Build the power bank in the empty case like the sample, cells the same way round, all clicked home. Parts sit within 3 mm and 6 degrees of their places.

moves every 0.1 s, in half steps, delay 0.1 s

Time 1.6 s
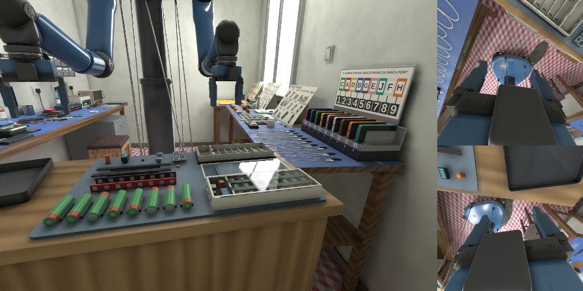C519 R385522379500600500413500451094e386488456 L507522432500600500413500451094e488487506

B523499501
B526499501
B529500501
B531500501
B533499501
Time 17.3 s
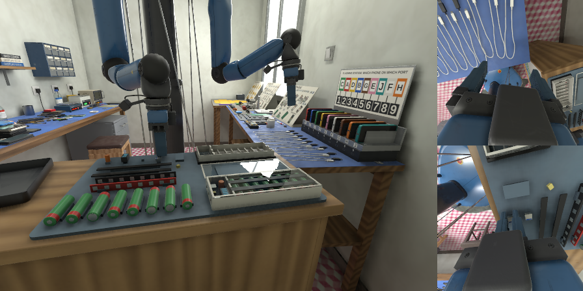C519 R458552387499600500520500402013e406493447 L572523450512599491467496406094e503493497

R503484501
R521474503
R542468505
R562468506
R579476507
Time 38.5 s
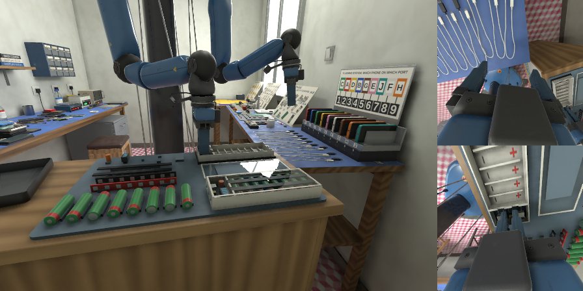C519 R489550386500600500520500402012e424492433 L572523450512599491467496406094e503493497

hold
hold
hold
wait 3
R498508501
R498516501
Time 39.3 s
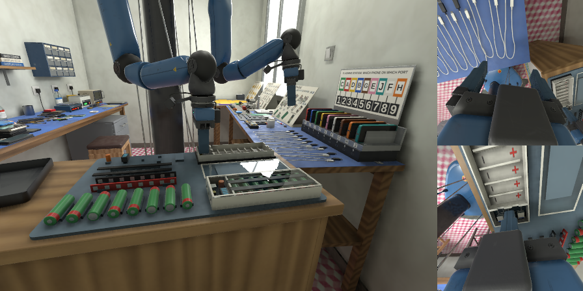C519 R489550386500600500520500402000e424492433 L572523450512599491467496406094e503493497

R498520501
R498524501
R498524501
hold
hold
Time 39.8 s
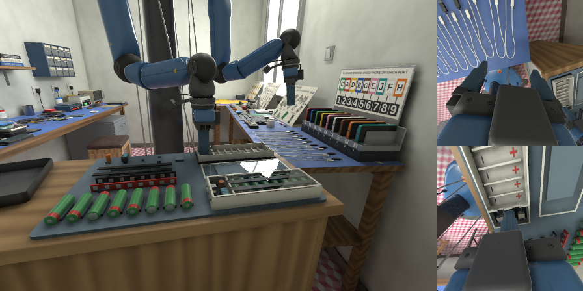C519 R489551386500600499520499402000e424492433 L572523450512599491467496406094e503493497

hold
hold
hold
hold
R498498501
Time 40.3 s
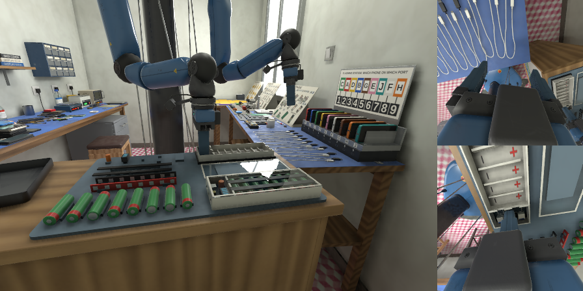C519 R489551386500600499520499402000e424492433 L572523450512599491467496406094e503493497

R498476501
R502470499
R497476499500500500535
R474474498
R449470493
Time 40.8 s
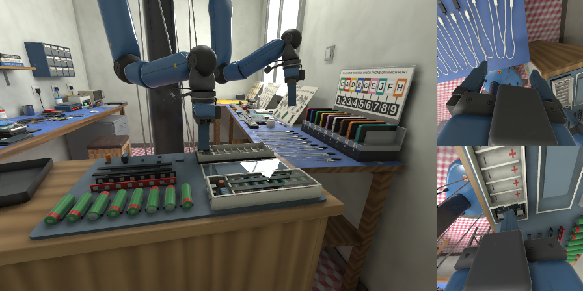C519 R489546386500600500520500402000e424492433 L573523449512599492467496406094e504494497

R427476489
R411486485
R403494485500500500500
R403498485
R403500485
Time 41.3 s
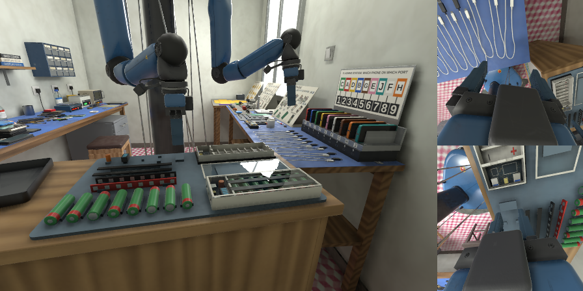C519 R468541383500600500520500402035e413493440 L572523450512599491467496406094e503493497

R403502485
R402506484
R405512484
R422516487
R444516492
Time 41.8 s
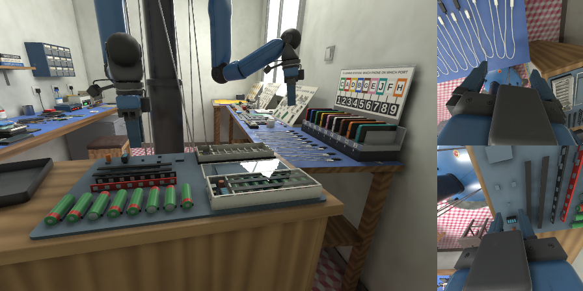C519 R442542379501600500520500402035e406493450 L572523450512599491467496406094e503493497

R471510496
hold
R499500498
hold
R500502500
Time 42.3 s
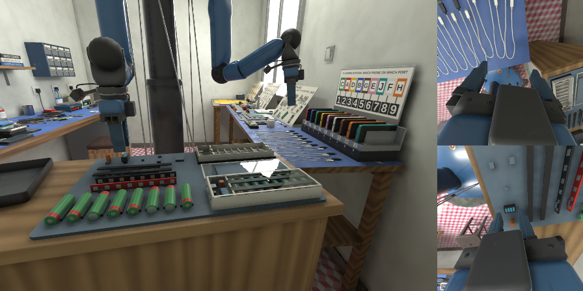C519 R434544378500600500520500402035e406493453 L572523450512599491467496406094e503493497

R500510500
R500520500
R502524499
R500522500
R500512500
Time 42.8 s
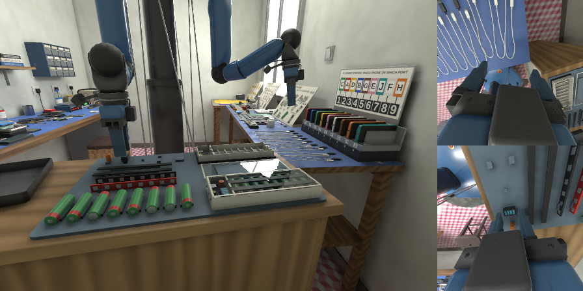C519 R434548378500600500520500402035e406493453 L572523450512599491467496406094e503493497

R500506500
R500502500
hold
R500500500500500500478
hold
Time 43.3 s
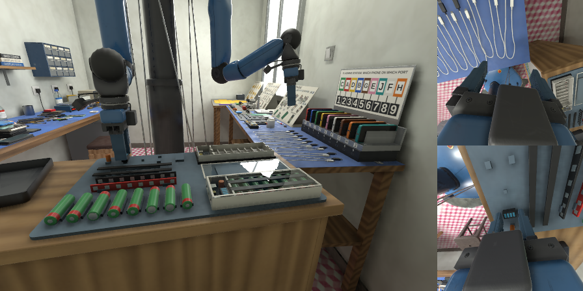C519 R434550377500600500520500402035e406493453 L572523450512599491467496406094e503493497

hold
R500500500
hold
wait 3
R500492500
R503484501
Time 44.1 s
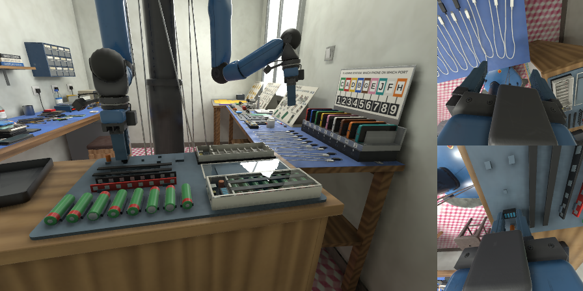C519 R434550377500600500520500402027e406493453 L572523450512599491467496406094e503493497

R524470503
R548460507
R572462507
R589470507
R600482510
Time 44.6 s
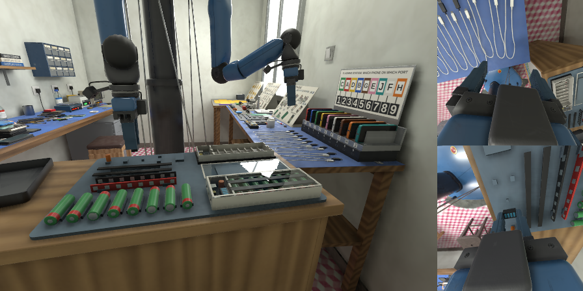C519 R444542379500600499520500402027e407493449 L572523450512599491467496406094e503493497

R603494510
R604500512
R604502512
R603506510
R600512510
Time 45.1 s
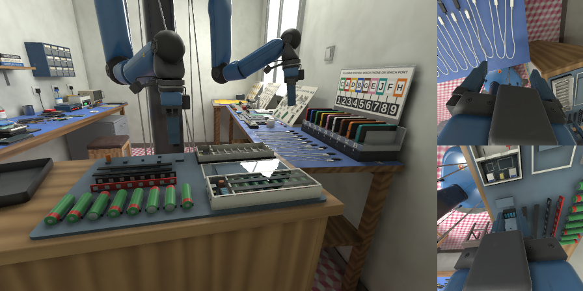C519 R472540381499600500520500402027e416493437 L572523450512599492467496406094e503493497

R583516509
R559514506
R531508503
hold
hold
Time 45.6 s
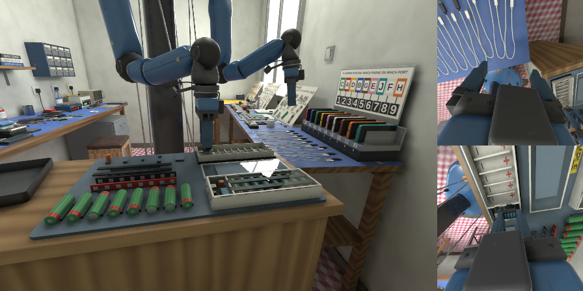C519 R491543383500600500520500402027e427491431 L573523450512599492467496406094e503493497

hold
hold
hold
R502502499
hold
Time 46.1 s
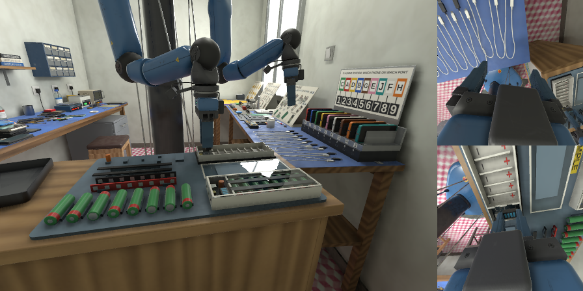C519 R491543383500600500520500402027e427491431 L572523450512599491467496406094e503493497

hold
hold
R498506501
R498514501
R498526501
R498534501
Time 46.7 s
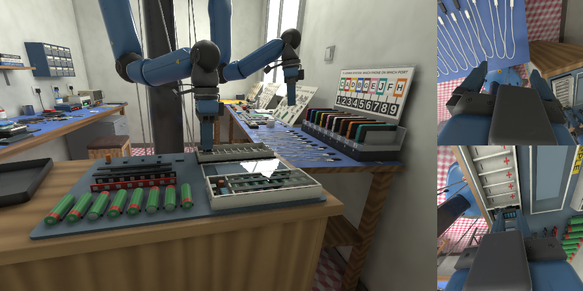C519 R491545383500600500520500402027e427491431 L572523450512599491467496406094e503493497

R500524500
R500508500500502500510
R498500501500502500503
R498500501500500500500
R500500500
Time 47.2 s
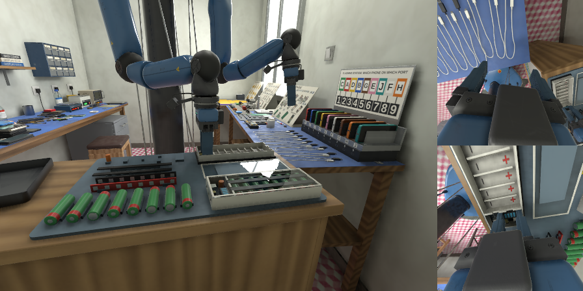C519 R491550383500600500519500402027e426491431 L572523450512599491467496406094e503493497

hold
hold
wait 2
R500492500
R500486500
R500490500
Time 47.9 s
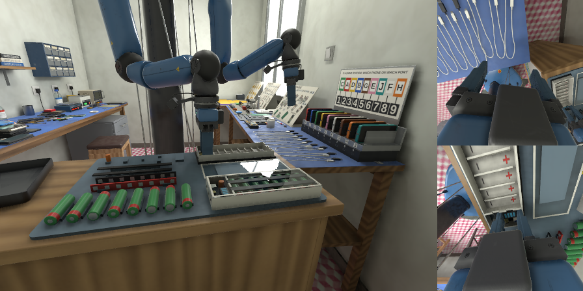C519 R491549383500600500520500402030e426491431 L572523450512599491467496406094e503493497

R500496500
hold
R500498500500500500470
hold
R500500500
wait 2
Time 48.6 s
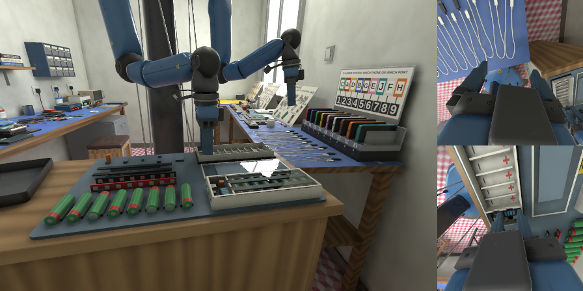C519 R491548383500600500520500402027e427491431 L572523450512599491467496406094e503493497

hold
hold
hold
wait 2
R500508500
R500518500
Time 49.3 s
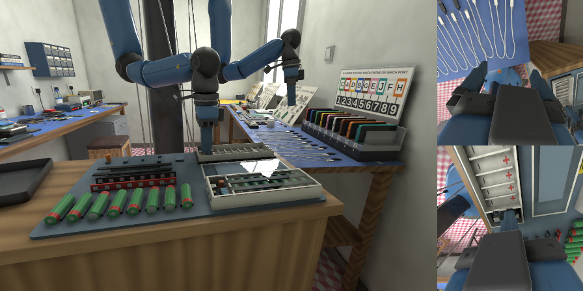C519 R491548383500600500520500402000e427491431 L572523450512599491467496406094e503493497

R500520500
R498522501
R500522500
hold
hold
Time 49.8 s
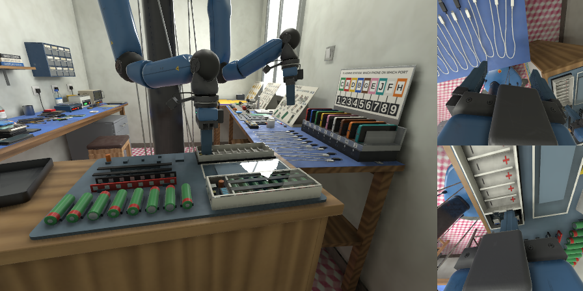C519 R491549383500600499520499402000e427491430 L572523450512599491467496406094e503493497

hold
hold
hold
hold
hold
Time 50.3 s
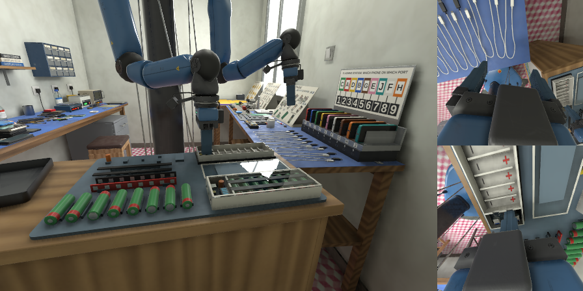C519 R491549383500600500520500402000e427491430 L572523450512599491467496406094e503493497

hold
R498498501
R494476499501500502519
R478458496500500500500
R451456495
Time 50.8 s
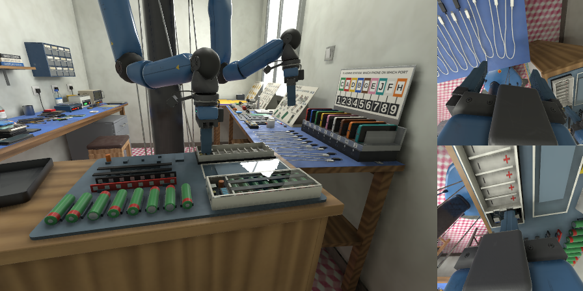C519 R491547383500600500520500402000e426491431 L572523450512599492467496406094e503494497

R423468494
R405480491
R400490490
R400498488
R400502488
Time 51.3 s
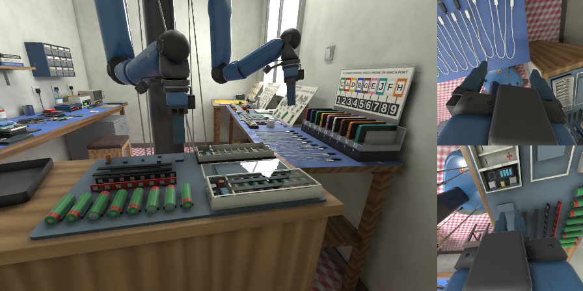C519 R470540381500600500520500402019e415493438 L572523450512599491467496406094e503493497

R398500489
R398500489
R397500487
R397506487
R401512489
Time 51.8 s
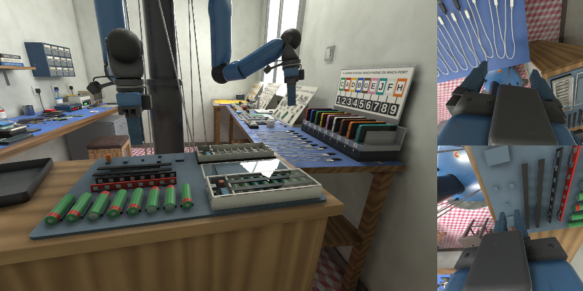C519 R442540378501600500520500402019e407493449 L572523450512599491467496406094e503493497

R420516491
R441516491
R468510495
hold
hold
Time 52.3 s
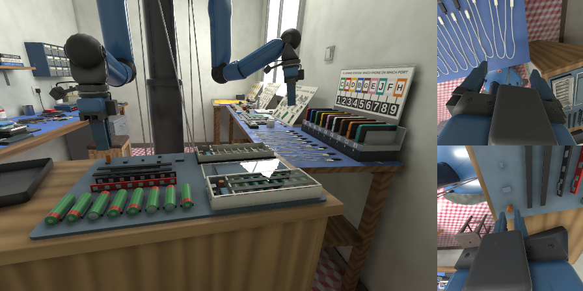C519 R423543376500600500520500402019e408493454 L572523450512599491467496406094e503493497

R500500500
R500502500
R498512501
R498520501
R498524501
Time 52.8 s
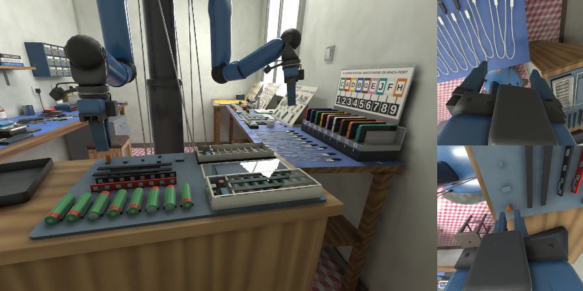C519 R423544376500600500520500402019e408493454 L572523450512599491467496406094e503493497

R500524500
R500516500
R500506500500500500481
R500502500
R500502500
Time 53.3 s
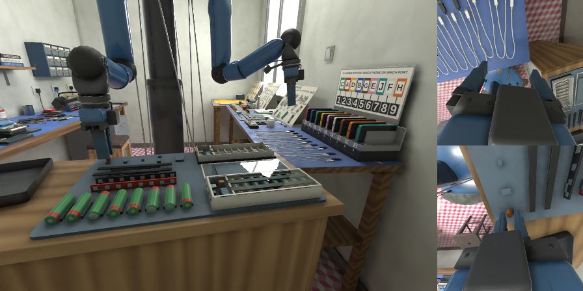C519 R423549376500600500520500402019e408493454 L572523450512599491467496406094e503493497

hold
hold
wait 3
R500494500
R504484502
R523470506
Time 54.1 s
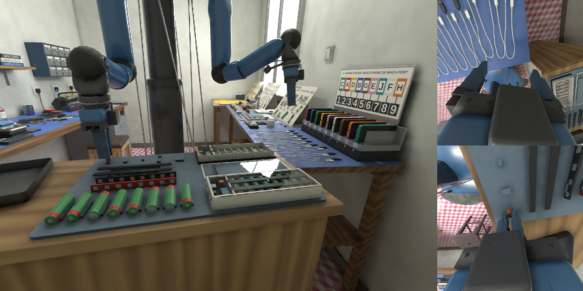C519 R423549376500600500520500402010e408493454 L572523450512599491467496406094e503493497

R546460510
R568462515
R585470520
R597482522
R601494521
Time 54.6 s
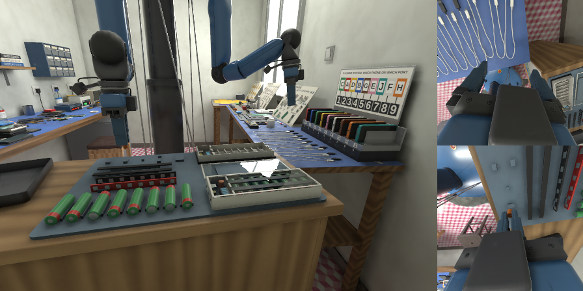C519 R437540379499600500520500402010e406493452 L572523450512599491467496406094e503493497

R600500524
R600500524
R600500524
R602500523
R602506523
